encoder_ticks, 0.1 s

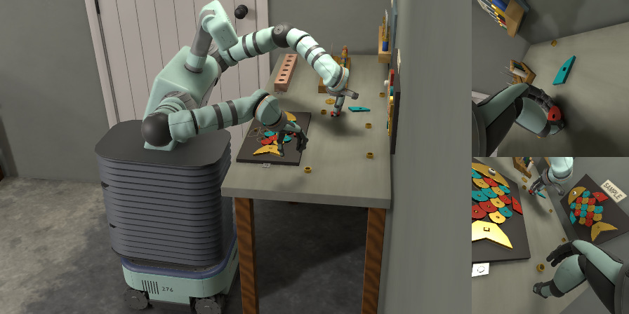R joints 134 111 -100 115 133 -67 6, 526 -328 82, 0 0 -100, 76 65 0, 44, tips 12 11 105, 18 68 105, 3 68 105. L joints 138 26 -119 62 156 -126 172, 632 95 13, -15 3 -99, -15 -99 0, 27, tips 13 -21 104, 18 -61 105, 3 -61 105. Torso joints 68. Base. Camera 739 -1759 897, -22 84 -50, 97 22 -6
3573,3308,911,3355,3563,1285,2121,44,12,11,105,18,68,105,3,68,105,3619,2349,693,2756,3819,619,4010,27,13,-21,104,18,-61,105,3,-61,105,68,0,0,2048

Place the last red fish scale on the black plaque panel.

3574,3310,912,3357,3563,1284,2122,45,13,11,105,18,68,105,3,68,105,3634,2352,692,2751,3837,604,4008,12,13,-29,102,18,-56,104,3,-58,104,68,0,0,2048
